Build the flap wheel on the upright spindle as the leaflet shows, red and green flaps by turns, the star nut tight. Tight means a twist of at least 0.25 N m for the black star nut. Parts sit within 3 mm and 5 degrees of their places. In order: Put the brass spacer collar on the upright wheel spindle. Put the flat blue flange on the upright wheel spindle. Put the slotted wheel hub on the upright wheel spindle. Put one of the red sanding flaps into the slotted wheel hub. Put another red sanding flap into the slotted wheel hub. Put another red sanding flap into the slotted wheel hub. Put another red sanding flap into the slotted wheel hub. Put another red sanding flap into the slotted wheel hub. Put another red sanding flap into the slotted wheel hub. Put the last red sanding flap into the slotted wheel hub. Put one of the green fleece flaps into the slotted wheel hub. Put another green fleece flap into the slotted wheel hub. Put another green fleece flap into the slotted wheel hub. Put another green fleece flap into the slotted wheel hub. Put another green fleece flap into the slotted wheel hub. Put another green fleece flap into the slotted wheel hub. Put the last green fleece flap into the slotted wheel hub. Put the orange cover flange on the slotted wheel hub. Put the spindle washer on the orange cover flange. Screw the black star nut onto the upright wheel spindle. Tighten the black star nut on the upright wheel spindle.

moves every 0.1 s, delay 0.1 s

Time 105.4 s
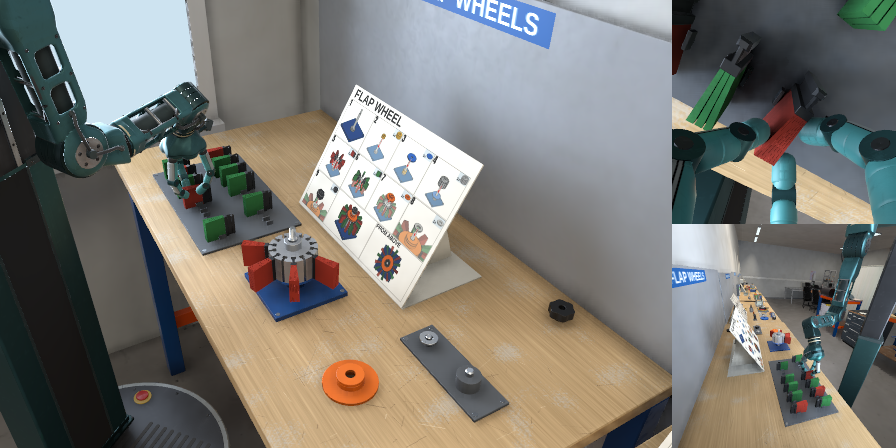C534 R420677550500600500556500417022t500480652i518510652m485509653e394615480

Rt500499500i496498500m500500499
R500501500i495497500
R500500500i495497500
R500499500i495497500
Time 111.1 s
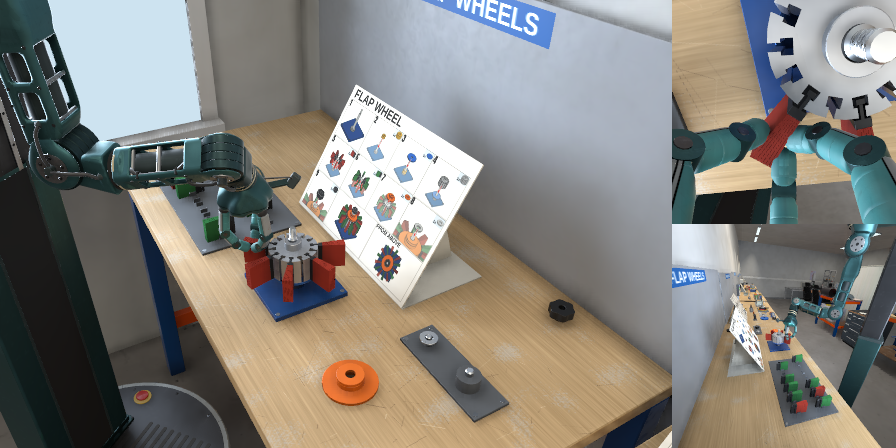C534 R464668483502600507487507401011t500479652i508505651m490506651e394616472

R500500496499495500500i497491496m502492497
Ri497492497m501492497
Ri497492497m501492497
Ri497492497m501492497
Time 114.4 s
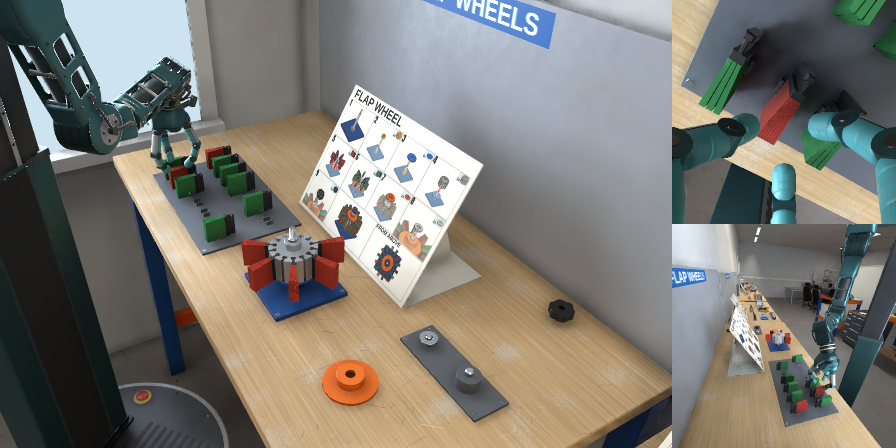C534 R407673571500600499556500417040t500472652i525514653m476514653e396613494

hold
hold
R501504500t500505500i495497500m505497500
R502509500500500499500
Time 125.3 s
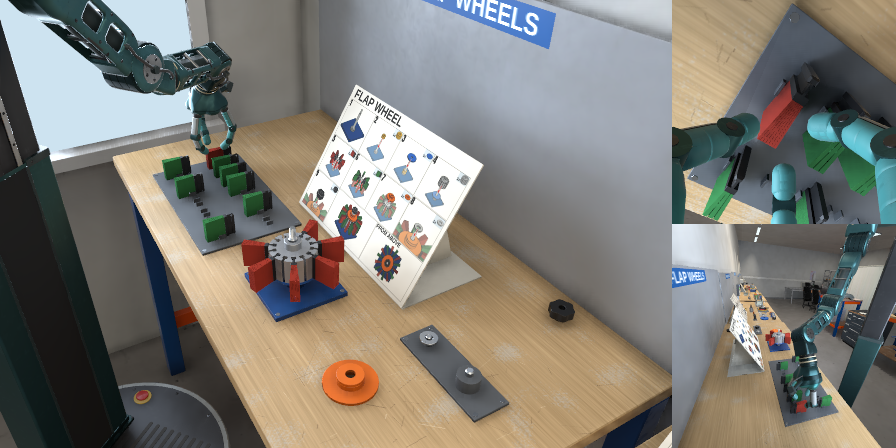C534 R425673596500600499556499417040t500471652i525514652m476514652e410597523

hold
R502504501501499500500t500502500i498499500m502499500
R503508501501498500500t500504500i496497500m504498500
R502509501t500504500
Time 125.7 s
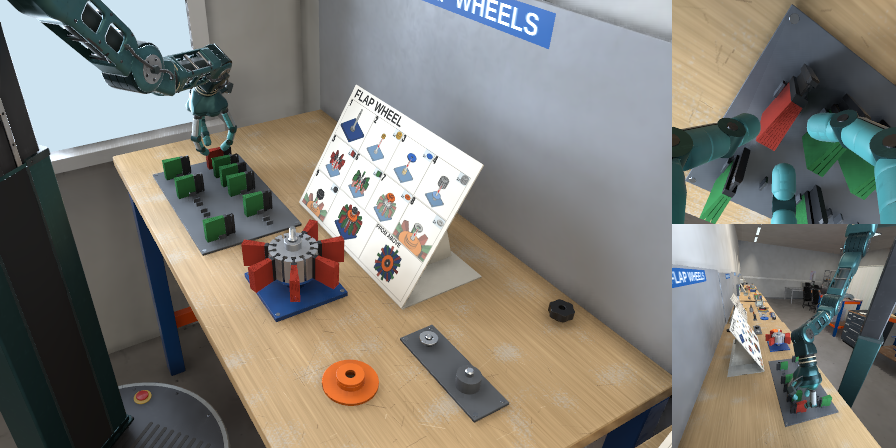C534 R425674596500600500556500417038t500473652i524514653m477513652e410597523

R501508500t500504500i496497500m504498500
R500506500t500504500i496497500m504498500
R500503500t500504500i496497500m504498500
Rt500504500i495497500m504498500
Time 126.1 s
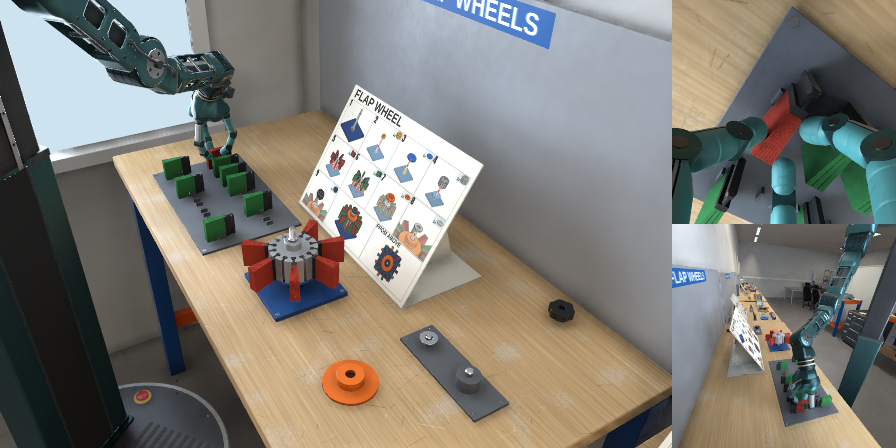C534 R425677596500600500557500418027t500478652i518511653m481511652e411595525

Rt500504500i495497500m504498500
Rt500502500i495497500m504498500
Rt500499500i500500499m505497500
hold
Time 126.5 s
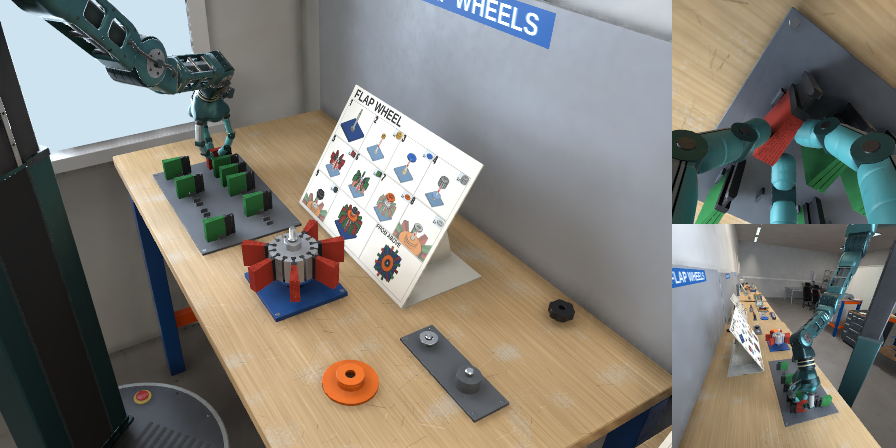C534 R425677596500600500557500418020t500480653i514508653m485509653e412595525

Rm505497499
R499499500m506497499
R500497500t500504498i498499499m504498498
R500493500t500509497i492495497m507496496
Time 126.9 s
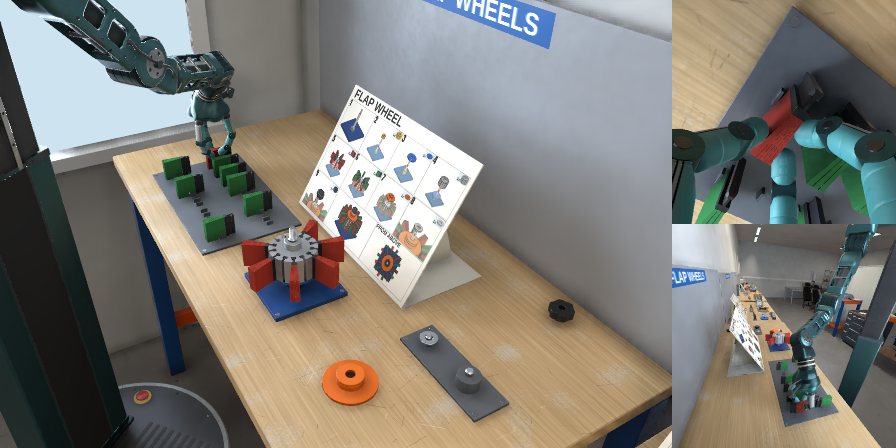C534 R425677596500600500557500418018t500478653i515509652m489506653e411595525

R500487500t500512495i487493494m511493493
R501474498500501500500t500512495m512493492
R503463493500503500500i493496496m511493493
R508458483500508500500i493496496m511493493
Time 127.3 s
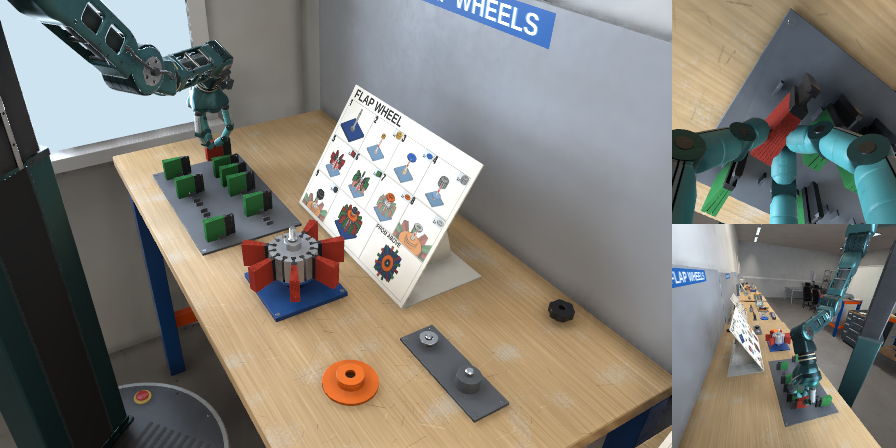C534 R426669596500600501556501417011t500479653i509505650m491505651e410597522

R512459472500513500500
R518468459500519500500
R523480448500523501500
R525491442500526501500
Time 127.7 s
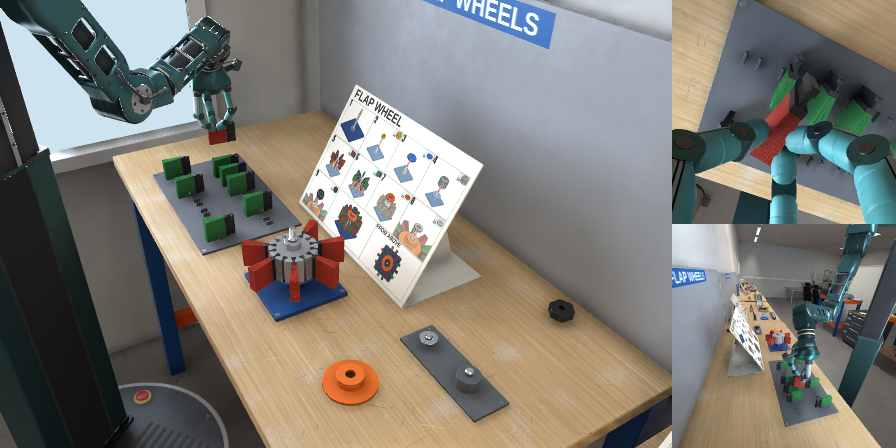C534 R432654583500600502538502407011t500479653i509505650m491505651e408605510

R526497442501527500500
R526500442500527500500
R526501442500527500500
R526501442500527500500
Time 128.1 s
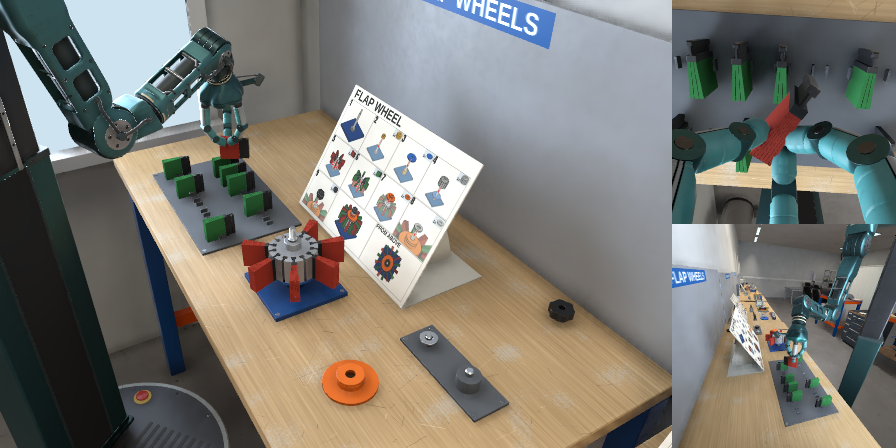C534 R443652559500600503501503400011t500479653i509505650m491505651e404613492

R526501442500527499500
R527501442500526499500
R527501442500526499500
R526501442500527499500
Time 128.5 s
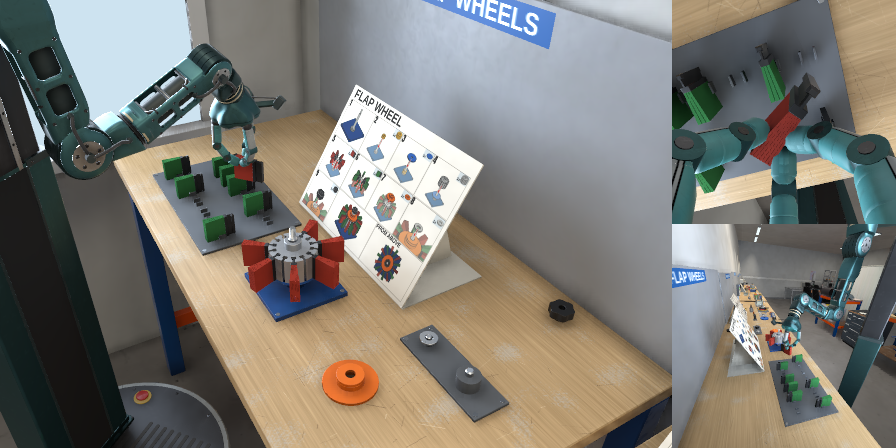C534 R454652535502600505464505407011t500479653i509505650m491505651e397615479

R526501442500527499500
R526501442500527499500
R526501444500526499500i494496496m510493494
R522501452499522499500
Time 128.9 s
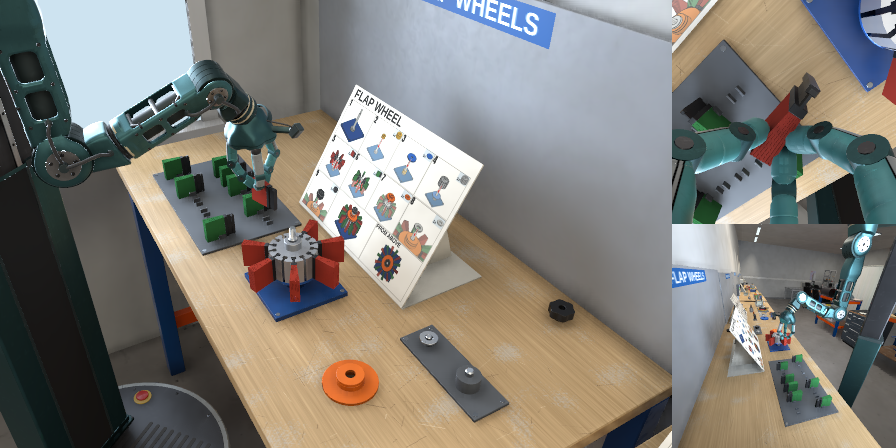C534 R465652512504600505431506428011t500479653i509505650m491505651e392616474

R517501462499517499500
R511501476499511499500i495496496m509493494
R506502489499505500500i495496497m509493494
Ri495496497m509493494
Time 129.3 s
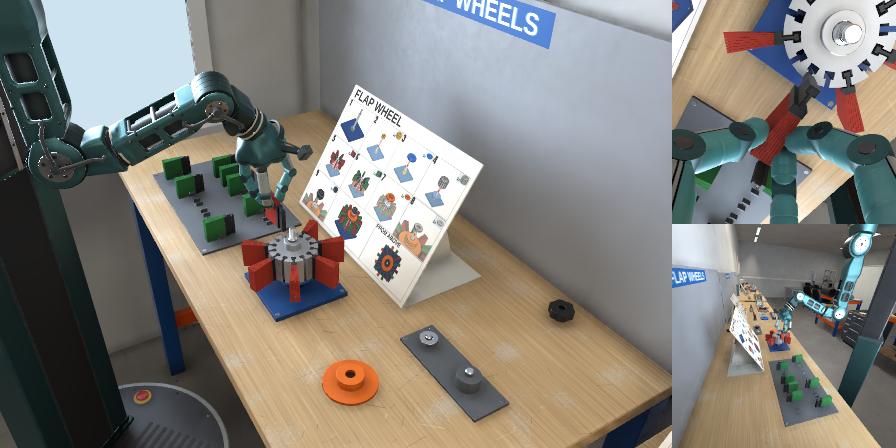C534 R471653498506600504418507444011t500479653i509505649m491505651e391616473

R501502499i495496497m509493494
Rt500513494i495496497m509493494
Ri495496497m509493494
Ri495495497m509493494
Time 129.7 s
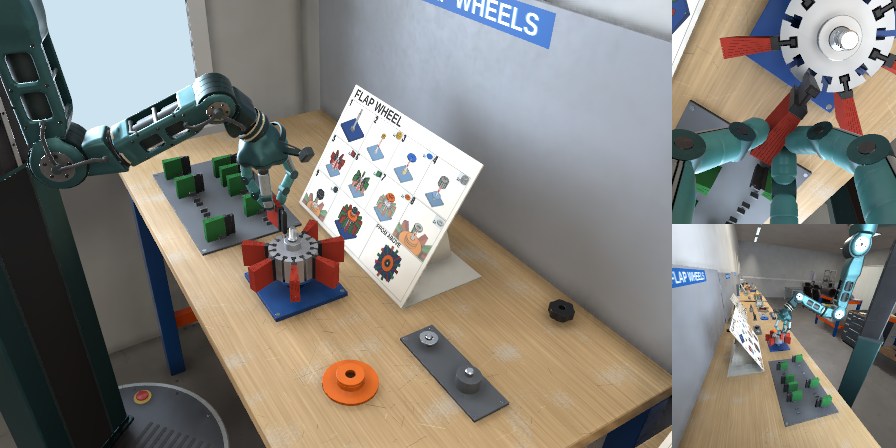C534 R472653498506600503417506444011t500479653i509505649m491505651e392616474

Ri495495497m509493494
Ri495495497m509493494
R499501500500500499500i495495497m509493494
R498503499500500498500i495495497m509492494
R498504498i495495497m509492494
R499504499i495495496m509492494
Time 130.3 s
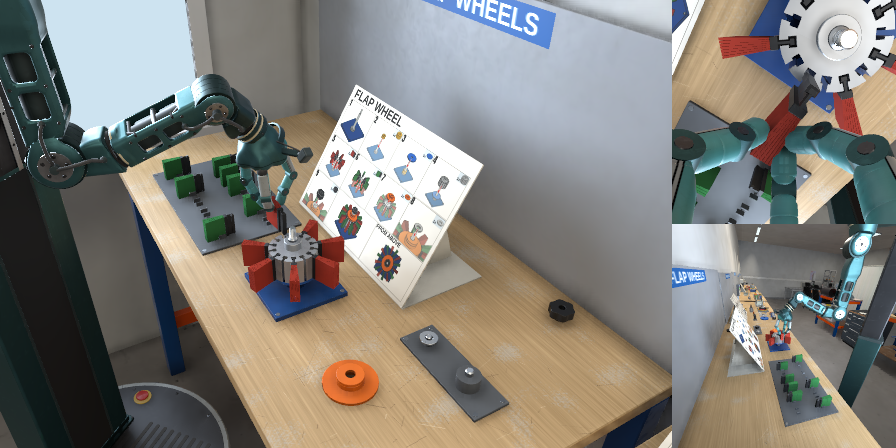C534 R471654498507600503418507444011t500479653i509505650m491505651e391616473

R500504500i495495496m508492494
R500504500i496495496m508492494
R500504500i496495497m508492494
R500504500i496495497m508492494
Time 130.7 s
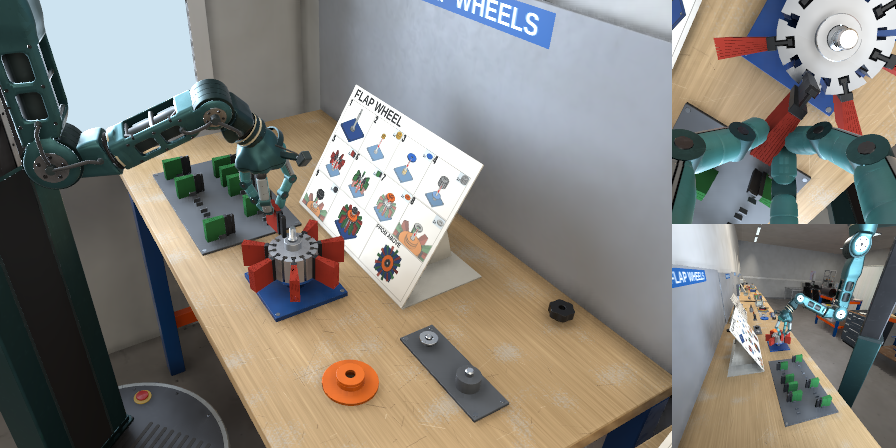C534 R471656498507600503418508444011t500479653i509505649m491505651e390616473

R500503500i496495497m508492494
Ri496495497m508492494
Ri496495497m508492494
Ri496495497m508492494
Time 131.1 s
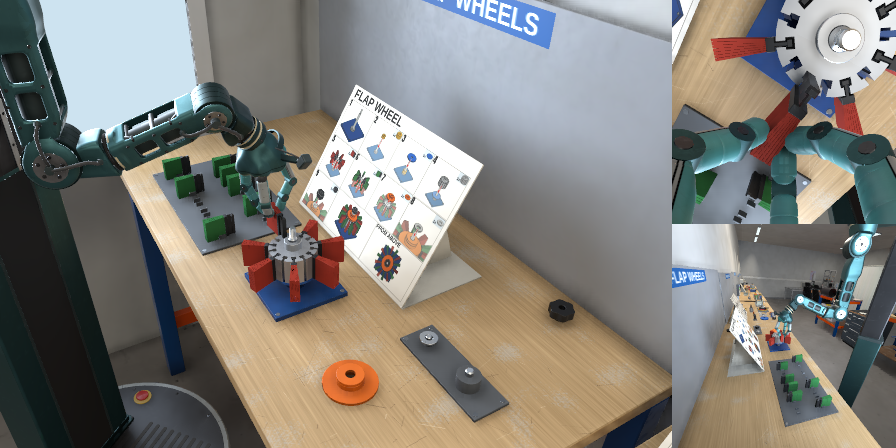C534 R471657498507600503418508444011t500479653i509505649m492505651e390616473

Ri496495497m508492494
R500502500i496495497m508492494
R500505500i496495497m508492494
R499511499501499500500i497495498m508492495
R499515499501498500500i497495498m508492495
R495517495500491500500i497495498m507491495
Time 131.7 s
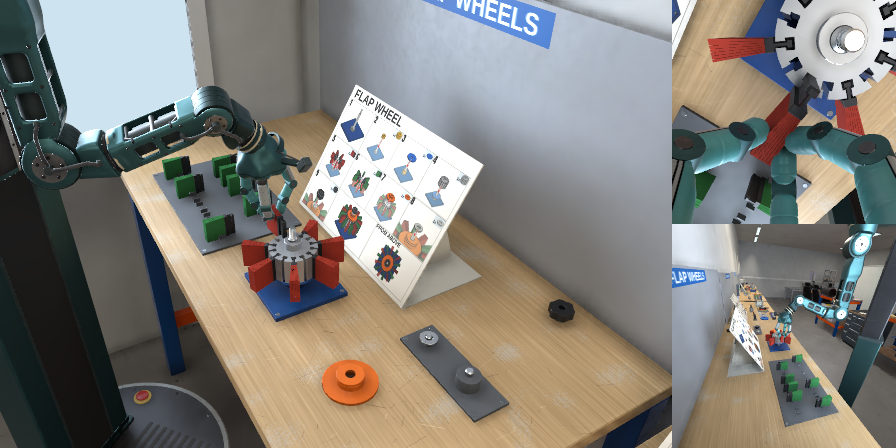C534 R471659497507600503418508443011t500479653i509505649m492505651e389616473

R491517492500482500500i497495497m507491494
R488515487500476500500i497495497m507491494
R487511485500473500500t500514494i498495498m507491494
R490506487500477500500i498495499m507491495
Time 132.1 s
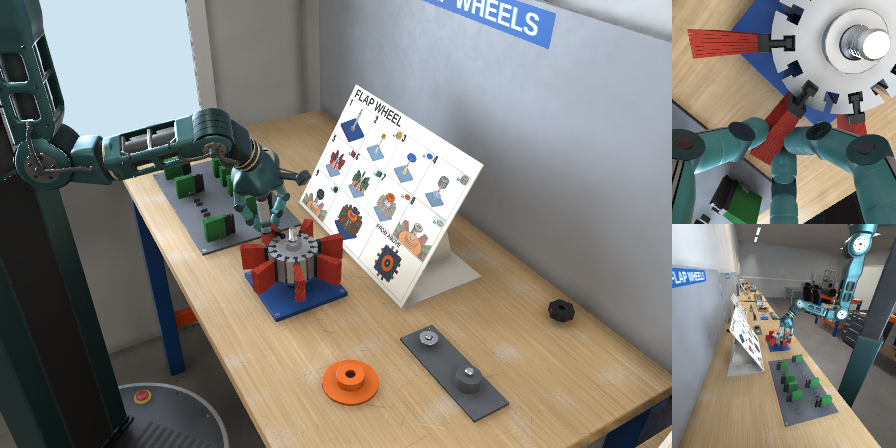C534 R468666494506600505432508427010t500478653i508505649m492505651e387616473

R494502490500484500500i499495499m507491495
R497500495500492500500i499495499m507491495
R499500498500497501500i499495498m507491494
Ri499495498m506491494
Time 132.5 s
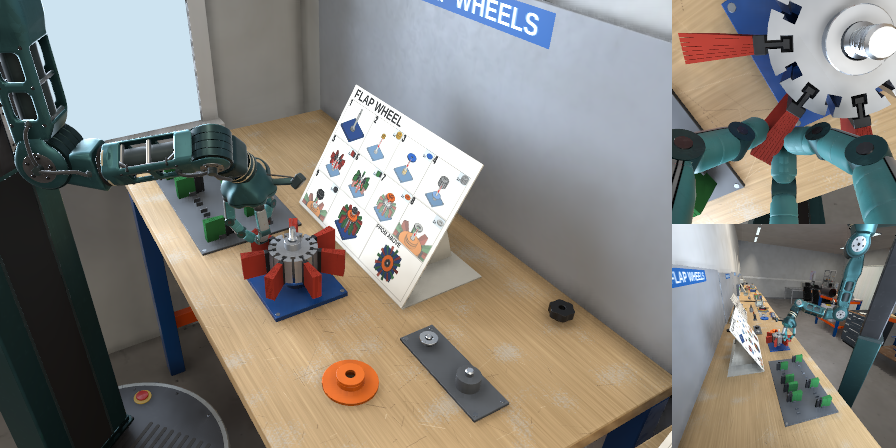C534 R465668490505600507452508413010t500479653i508504649m492505651e388616473

Ri499495498m506491494
Rt500512495i499496499m506493496
Rt500505498i500498500m502497499
R501499501t500499500i501500500m500500501
R501499502t500499500m499501500
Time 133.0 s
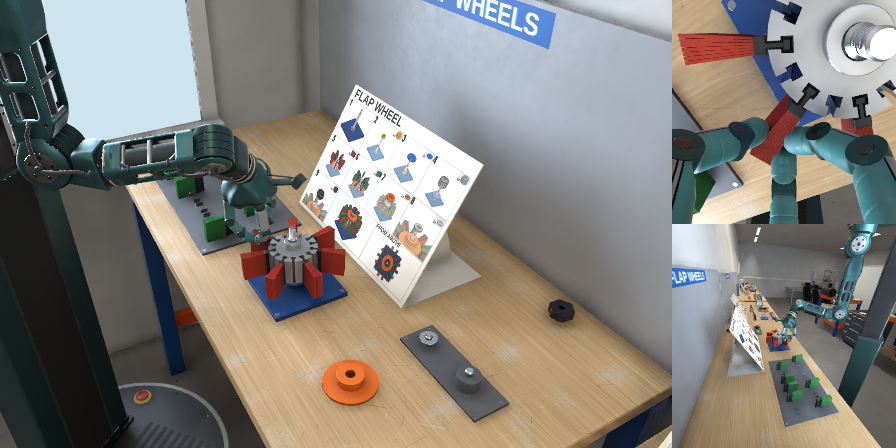C534 R465668490504600507453508412011t500478653i508505649m492505651e388616473

Rt500499500i502501500m498501500
R501496501t500499499i503501500m498501499
R500489501500499499500t500496500i505503501m495503500
R497483505499495500500t500491499i514508502m487508501
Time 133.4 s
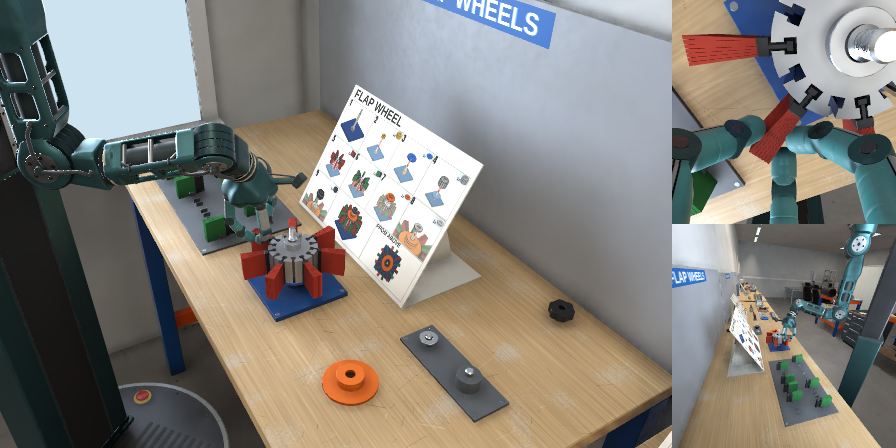C534 R466667491504600507453508412015t500475653i510506649m490506651e389616473

R493481510499489501500t500494499i513508502m487507501
R487486519499480501500t500498500i510506502
R481494526498472501500t500503500
R475499531498466501500m498501500
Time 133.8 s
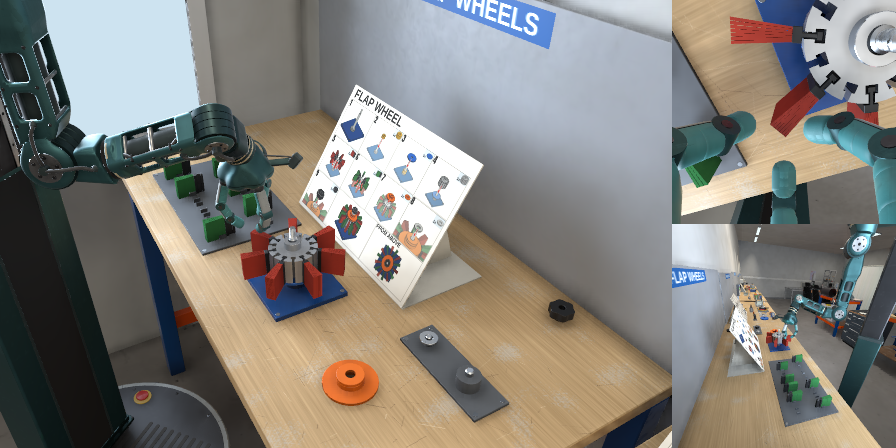C534 R463660495503600506467507406039t500469652i523513651m478513652e390616473

R472500532498464501500
R469503532498464500500
R467508530498465500500
R468518526498468501500
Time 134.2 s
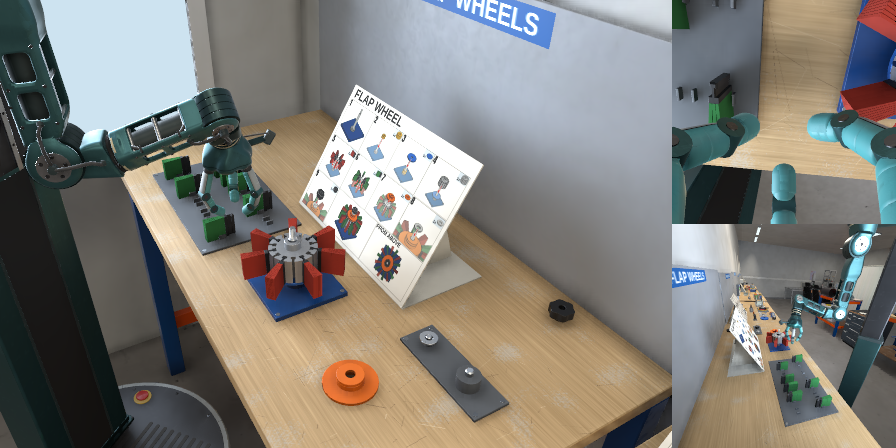C534 R451660508501600503516503401040t500471652i524514652m476514652e390616473

R472528521498472501500
R480529514499480500500
R489522508500489500500
R496512503
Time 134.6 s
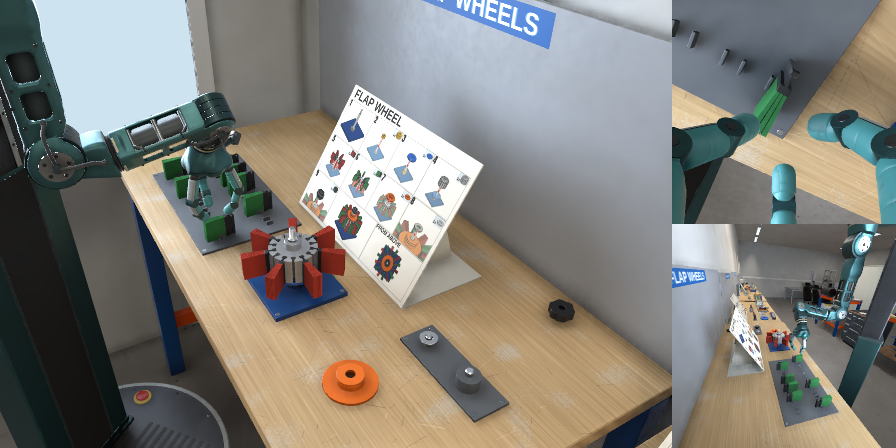C534 R440670516501600500553499415040t500471652i524514652m476514652e389616473

hold
hold
hold
R500504500t500504500i497498500m503498500
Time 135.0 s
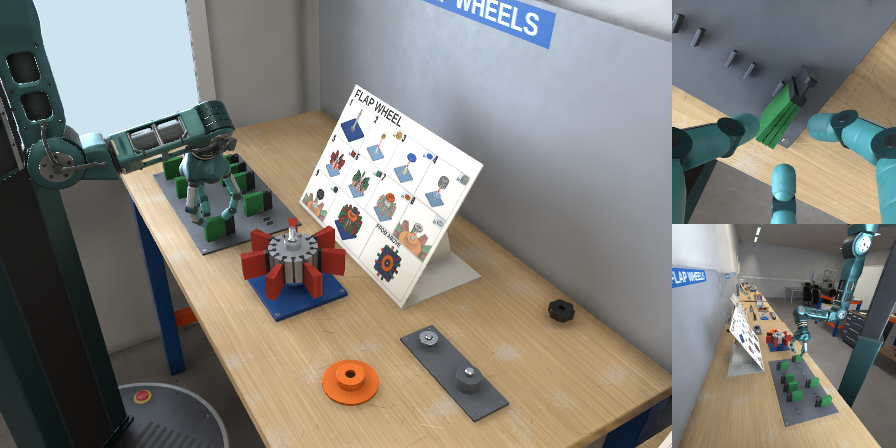C534 R438673517501600500556500417040t500471652i524514652m476514652e389616473

R500509500t500505500
R500511500500499501500t500505500i496498500m503498500
R500509500t500505500i496498500m503498500
R500506500t500505500i496498500m503498500
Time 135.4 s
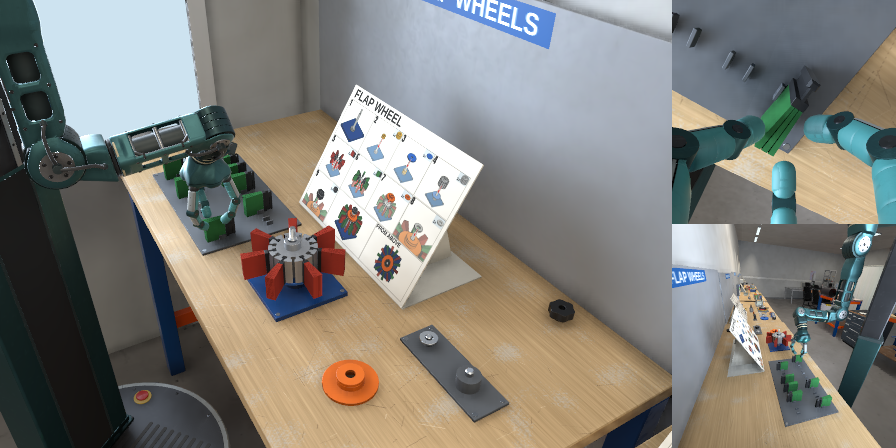C534 R438676517500600500556500417033t500476652i521512652m479512652e389616473

R500503500t500505500i496498500m503498500
Rt500505500i496498500m503498500
Rt500499500i496498500m504498500
Rt500502499i497499499m502499499
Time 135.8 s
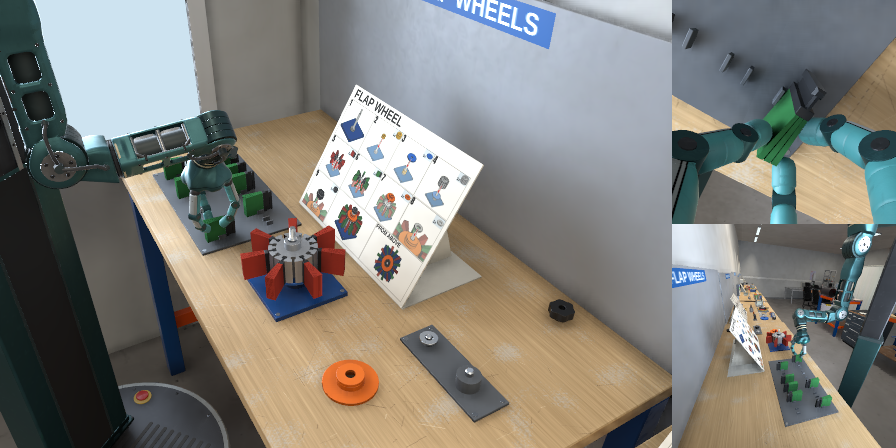C534 R438677517500600500557500418024t500481653i518510652m482511652e390616473

Rt500507496i493496496m507496496
Rt500512495i490494494m510494494
Rt500512494i490494494m511493494
R500499500t500512495m509494496
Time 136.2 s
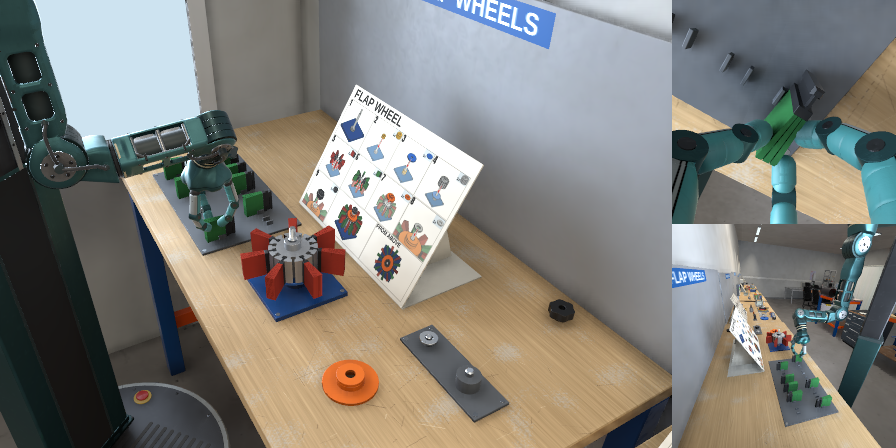C534 R438677517500600500557500418019t500482652i514508651m485509651e390616473

R500497500t500511495i493495496m507495497
R501492499500501499500m506495497
R502486499500503500500i494495497m506495497
R507474497500509500500i494495497m506495497
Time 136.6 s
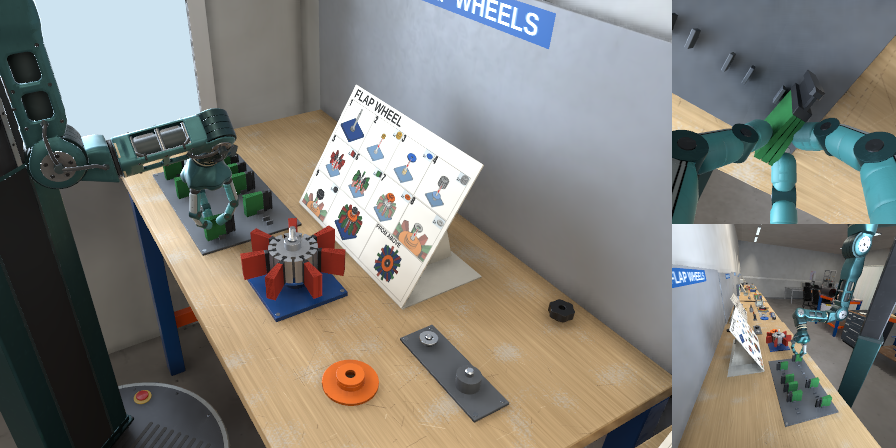C534 R438676517500600500556500417016t500481652i513508650m486508650e389616473

R514462494501516500500t500512495i494494497m505495497
R520456490501525500500i494494497m505494497
R525457487501532501500i495494497m505494497
R527468486501535500500i495494497m505494497
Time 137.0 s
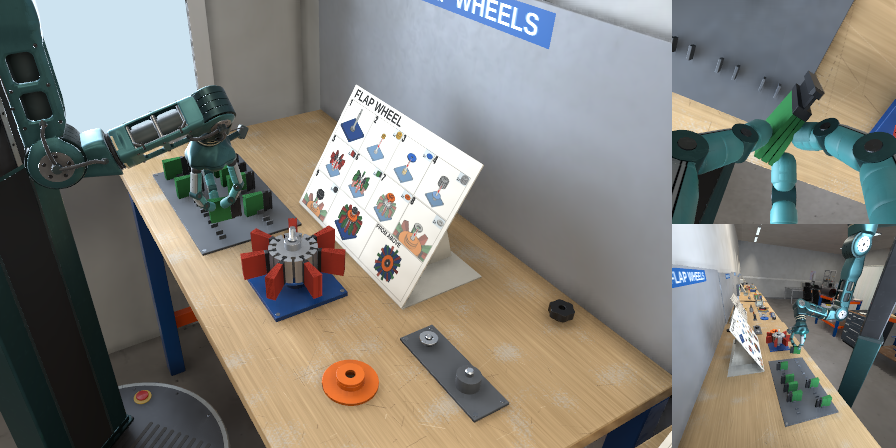C534 R444662515500600501537501407016t500481652i513507651m487508650e390616473

R528481485501535500500i495493497m504494497
R527492485501536500500i495493496m504493497
R526498485501536499500i495493496m504493497
R524501484501536499500i496493496m504493497
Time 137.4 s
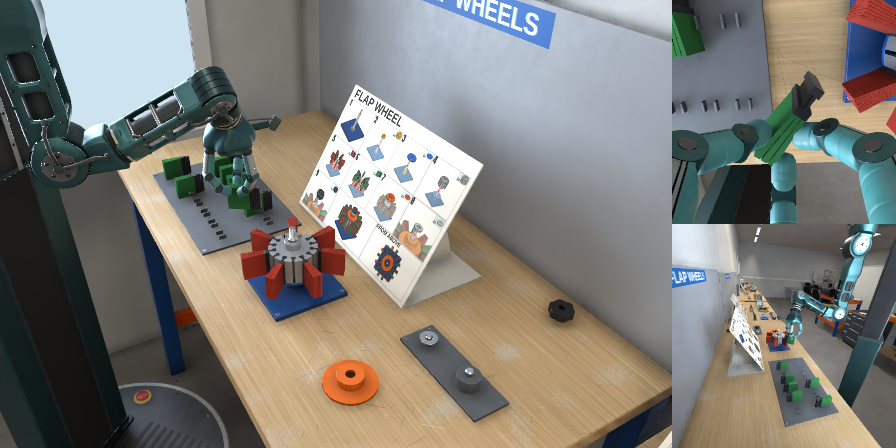C534 R455653509500600503487503401016t500481652i513507651m486508650e392616474

R524501483501535499500i496493497m504493497
R523500484501535498500t500513494i496493497m503493497
R522500485500534498500i496492497m503493497
R518500487500529498500i497492497m503493497
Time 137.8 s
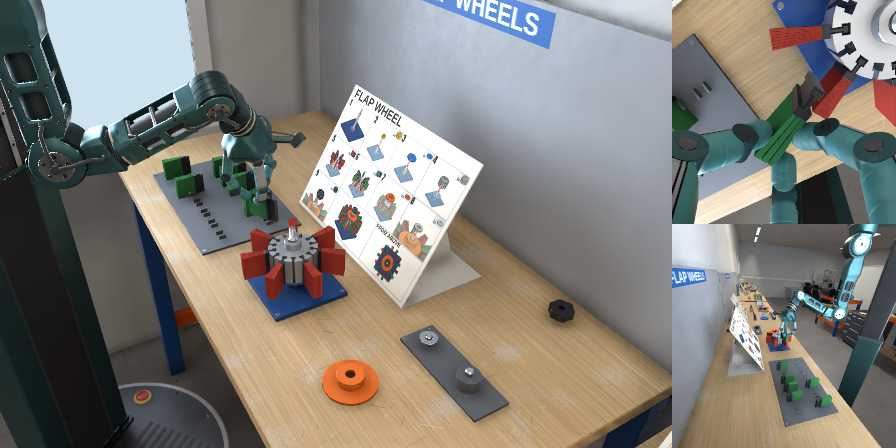C534 R465653503503600504440505420016t500481652i513507650m486508650e391616473

R513500490500522499500i497492497m503492497
R507501494500513499500i497492497m503492497
R503502497499505499500i497492497m502492498
Ri497492498m502492498
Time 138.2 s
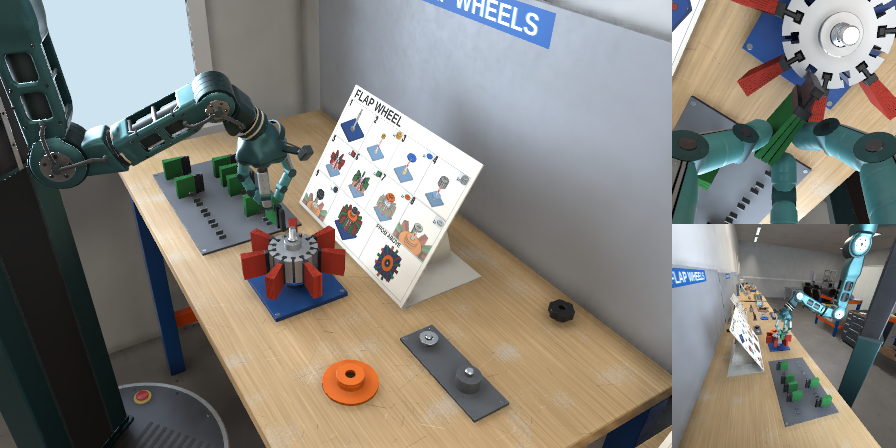C534 R471653498505600504417507444016t500481652i513508650m486508650e392616474

R500502500i498492498m502492498
R500501500500500500500i498492498m502492498
Ri498492497m502492498
Ri498492497m502492498
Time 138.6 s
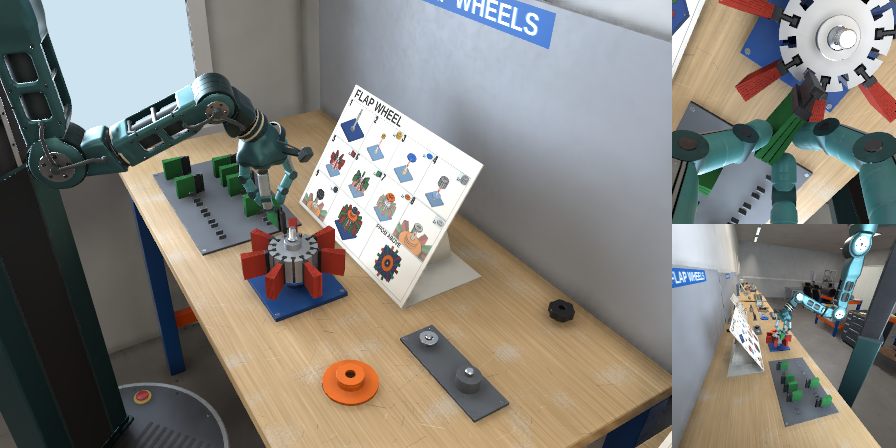C534 R472653498506600503417507445017t500481652i513508651m486508650e392616473

Ri498492497m502492497
Ri498492497m502492497
R501501500500500503500i498492498m502492498
R502503501499500505500i498492498m501492498
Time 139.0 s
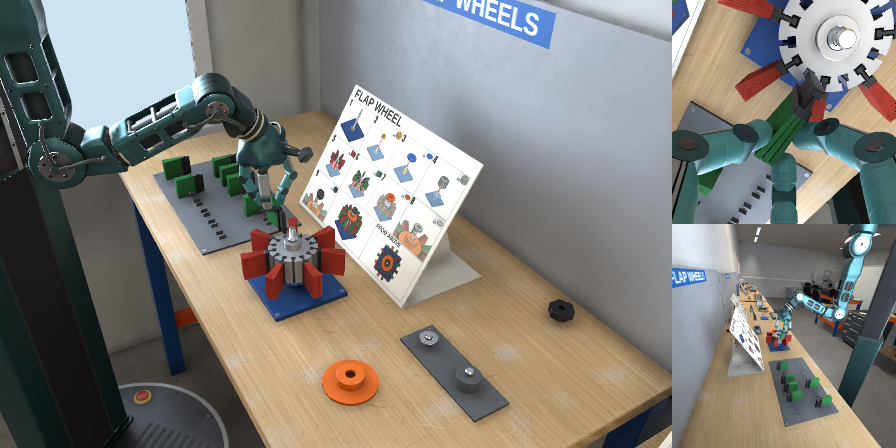C534 R472653498506600503417507445017t500481652i513508650m486508650e392616473

R502504501i498492498m501492498
R501504500t500513493i498492497m502492497
R499504500i498492497m502492497
R499504500i498492498m502492498
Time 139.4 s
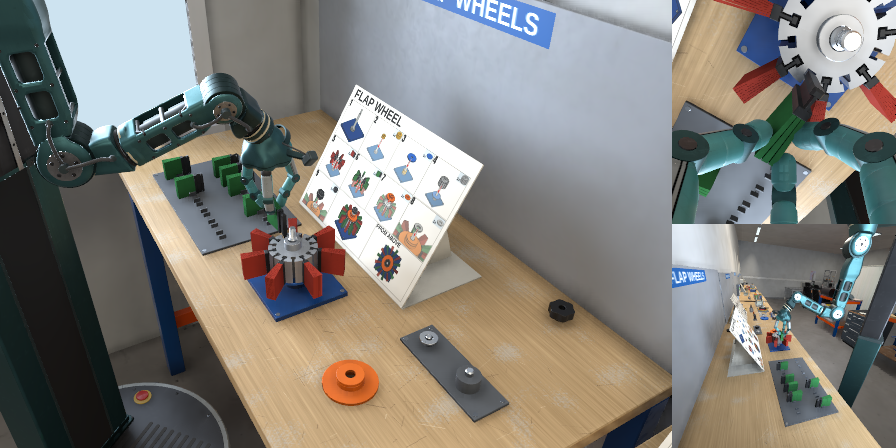C534 R472655498502600502417502445017t500482652i513508651m486508650e394616474

R499504500i498492498m501492498
R500504500i498492498m501492498
Ri498492497m502492498
Ri498492498m502492498
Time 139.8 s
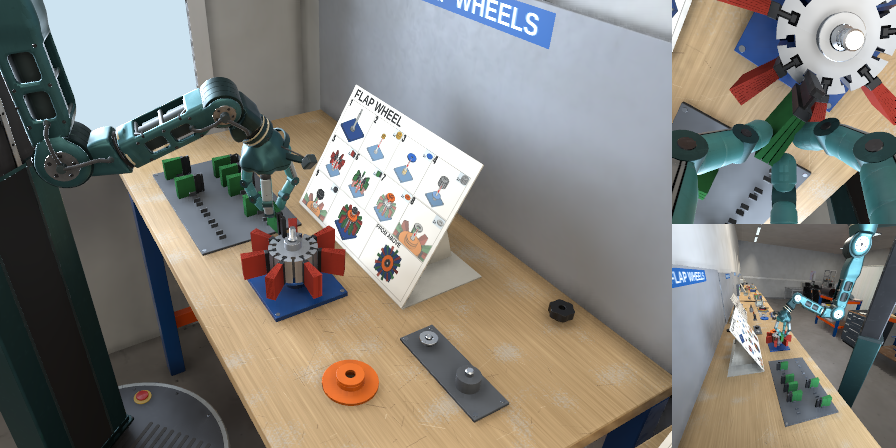C534 R472657498502600502417503445017t500482652i513508651m486508650e394616474

R500500500i498492498m502492498
Ri498492498m502492498
Ri498492498m502492498
R500502500501500501500i498492498m502492498
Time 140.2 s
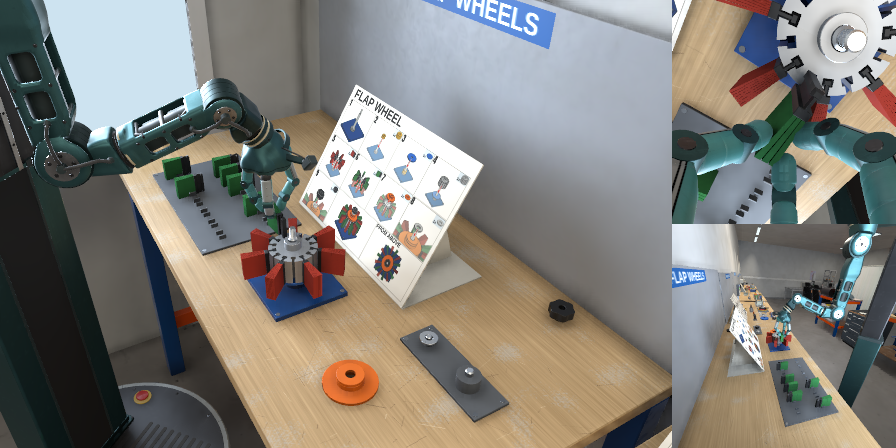C534 R472657498502600502417503445017t500482652i513508651m486508650e394616474

R501504499i498492498m502492498
R501507499500499501500i498492498m502492498
R499510499500498501500i498492497m502492497
R495512497500492500500i498492497m502492498
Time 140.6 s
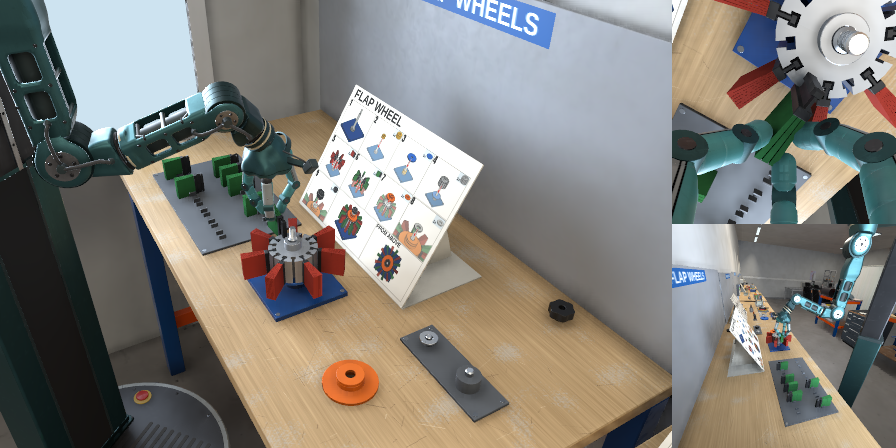C534 R472658498500600503417502445017t500482652i513508651m486508651e394616474

R491512493500484500500i498492497m502492498
R487509488500474500500t500514494i498492498m502492498
R485507483500468500500i498492498m502492498
R486504479500465500500i498492498m502492498
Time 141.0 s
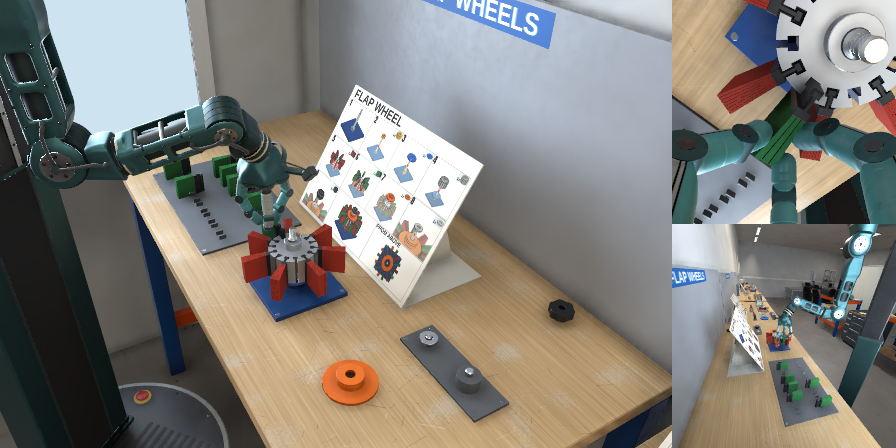C534 R469663495500600502431501428017t500482652i513508650m486508651e392616473

R488501478500464500500i498492497m502492497
R492499478500466500500i498492497m502492497
R495500480500470501500i498492497m502492497
R498501485500479501500i498492498m502492498
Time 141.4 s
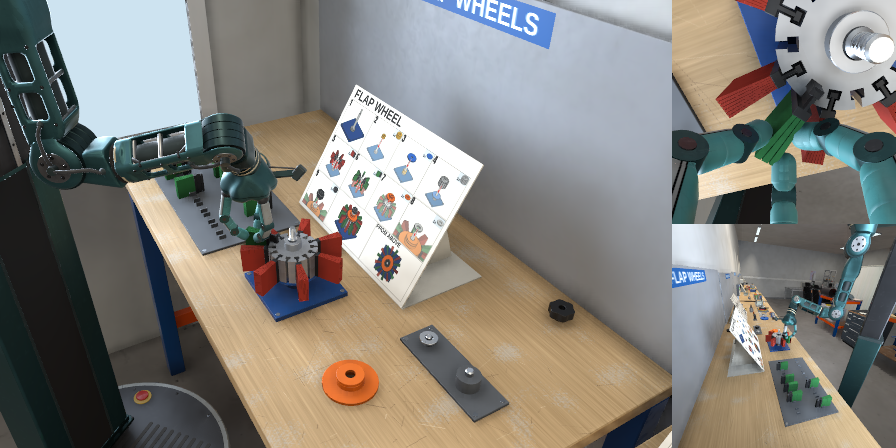C534 R464664487499600502474502403017t500482652i513508650m486508650e395616473

R499502492500488501500i498492498m502492498
R500506497499497500500i498492498m502492498
R500508501499502500500i498492497m502492497
R500506501i498492497m502492497
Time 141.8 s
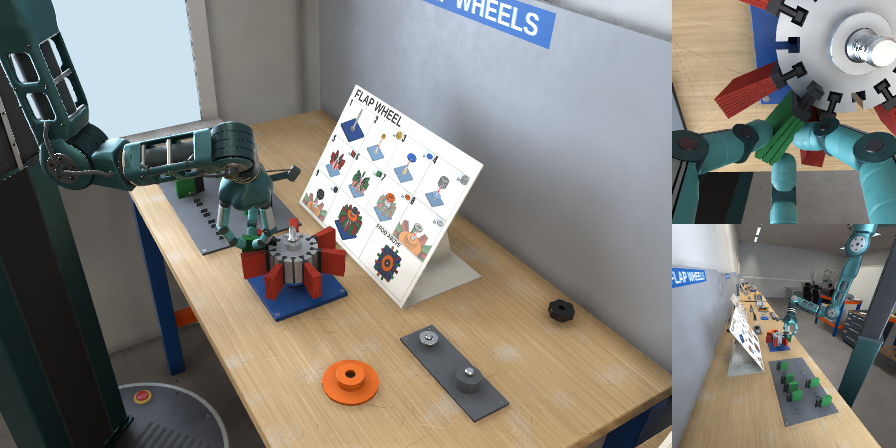C534 R463665483498600502495502400017t500482652i513508651m486508651e398615472

R500503500500502500500i498492498m502492498
R500501500i498492498m502492498
Ri498492498m502492498
Rt500513494i497494498m503494498
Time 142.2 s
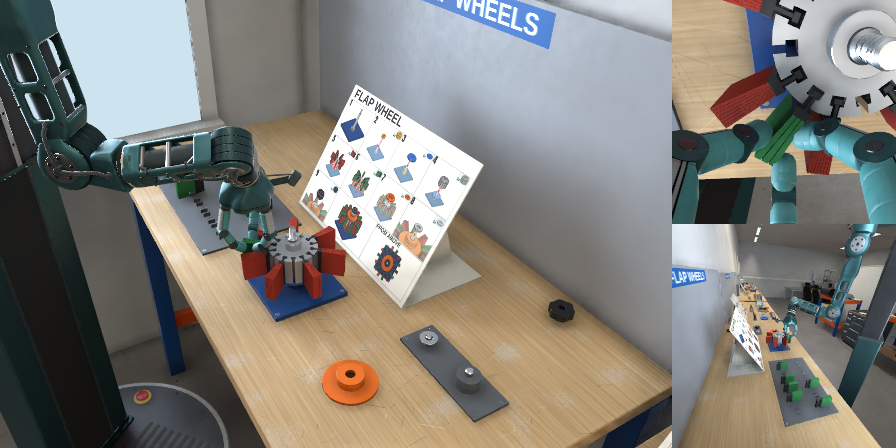C534 R463667483498600502492502400017t500482652i513508651m486508651e398615472

Rt500506497i499496499m501496499
R500499501t500499500i500500499m499500500
R500499502i501501500
R500500502t500499500i502501500m498501500
R500497502t500499499i502501500m498501500
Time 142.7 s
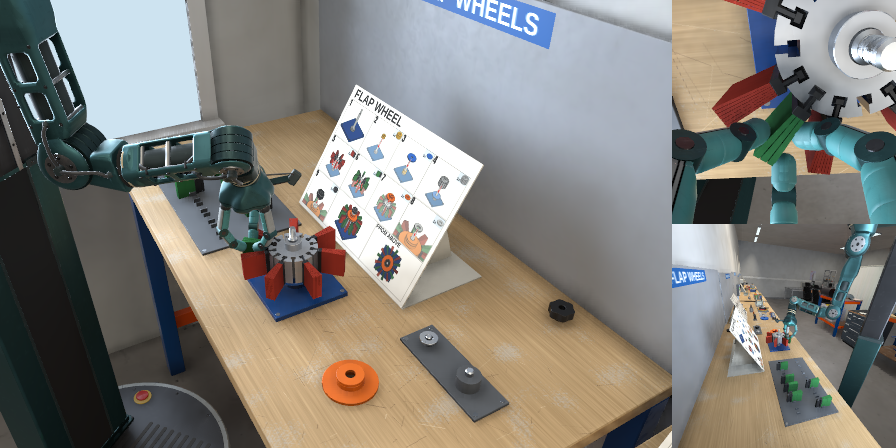C534 R463666483498600502492502400019t500479653i514508650m486508651e398615472

R500490502t500497499i503502500m496502500
R499484509500497500500t500492500i509505501m493504501
R498481519500493500500i510506501m493504501
R497485535500488500500t500496500i510506501m494503501
